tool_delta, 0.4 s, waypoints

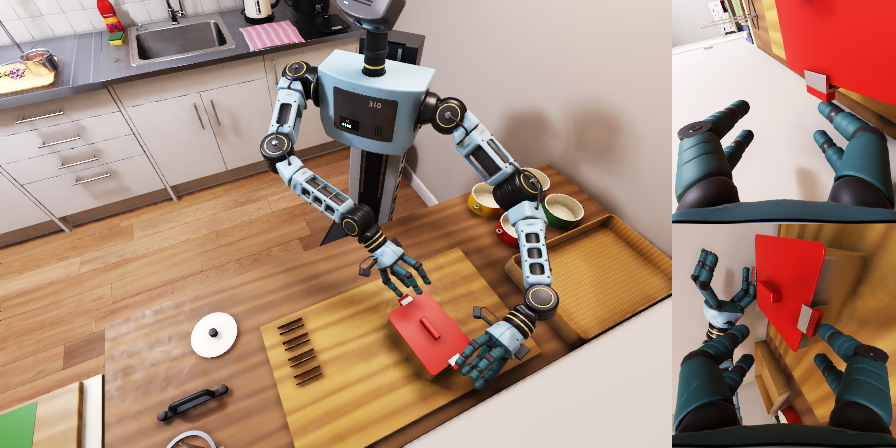R 190 763 391, 63 50 -59, -36 87 34, 69, tips 19 -43 131, 19 42 132, -19 43 131, -19 -43 131. L 289 759 182, -74 34 -58, 42 91 0, 69, tips 19 43 131, 19 -43 131, -19 -43 131, -19 43 131. Base. Camera 1706, 0 79 62, 100 1 0

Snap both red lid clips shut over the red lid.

R504488509500500500501t500500500i500500500m500500499r500500499 L514491496500500500501t500500500i500500500m500500500r500500500
